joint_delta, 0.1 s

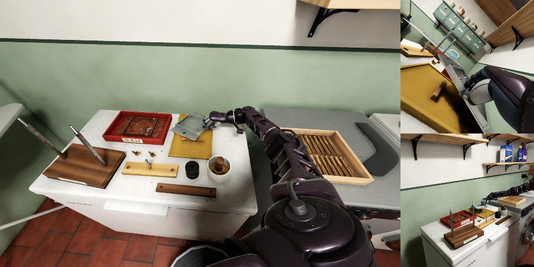R joints 42 52 -39 46 142 -68 -97, 556 -329 66, 34 50 -79, 47 64 61, 0, tips 18 36 103, 17 50 106, 2 44 104, -10 43 100, -23 42 91. Torso joints 699. Base. Head -30 46. Camera 121 -44 570, 59 -34 -73, -50 -86 0

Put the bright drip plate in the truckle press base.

R496502506505506500497500t497534477i498472484m502490493r500499499l500500500 B500500500
